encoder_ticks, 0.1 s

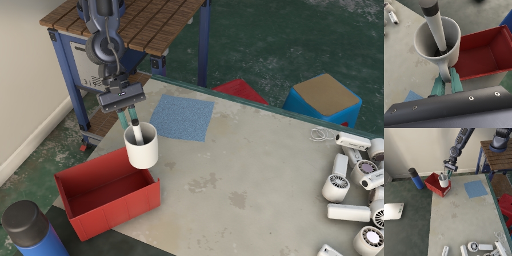R joints -43 34 -9 107 -105 -13 -83, 774 429 190, 37 45 -81, 77 -64 -1, 14. Camera 1287 796 873, -63 -25 -73, -38 93 1
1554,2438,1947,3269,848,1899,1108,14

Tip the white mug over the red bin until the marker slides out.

1577,2448,1936,3251,857,1879,1081,0
